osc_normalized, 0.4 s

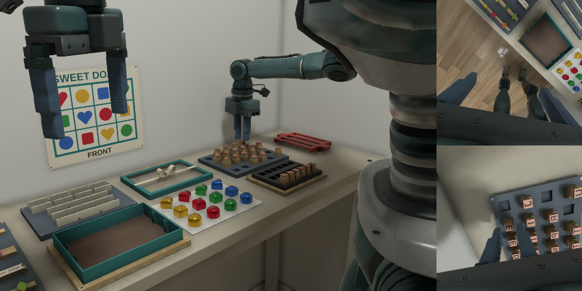R 402 -564 56, 0 0 -100, -87 49 0, 27. L 384 162 296, 0 0 -100, 0 -100 0, 110. Base. Camera 91 515 398, 32 -89 -32, -94 -34 -1

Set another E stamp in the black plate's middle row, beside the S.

[0.001, -0.003, -0.065, 0.000, 0.000, 0.000, 0.52, 0.000, 0.000, 0.000, 0.000, 0.000, 0.000, -1.00, 0.000, 0.000, 0.000]
